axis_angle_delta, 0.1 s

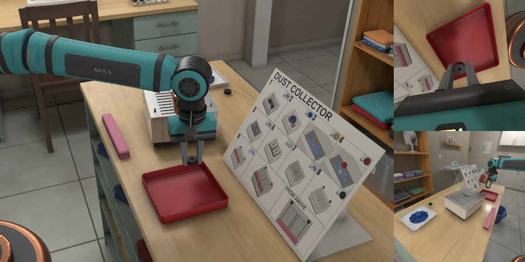R 504 -586 106, 0 0 -100, -83 55 0, 27. Camera -144 -1240 775, 60 59 -54, 70 -71 1

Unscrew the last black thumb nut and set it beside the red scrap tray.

position: -6.5 -4.1 -2.2; rotation: -0.01 0.01 -1.00 24.0; gripper: 0.0
